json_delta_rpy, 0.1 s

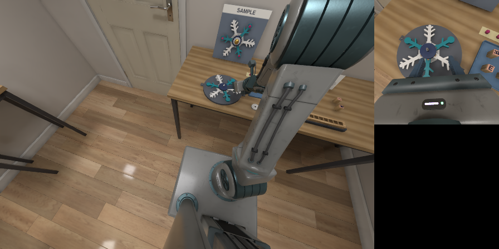R 549 33 880, 59 33 -74, 50 -86 1, 60. Base. Head 14 63. Camera -16 166 1408, 44 11 -89, 25 -97 0

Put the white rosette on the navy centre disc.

{"arm": {"position": {"x": -11.7, "y": -19.0, "z": 0.8}, "rotation": {"roll": 0.0, "pitch": 0.0, "yaw": -1.2}}}
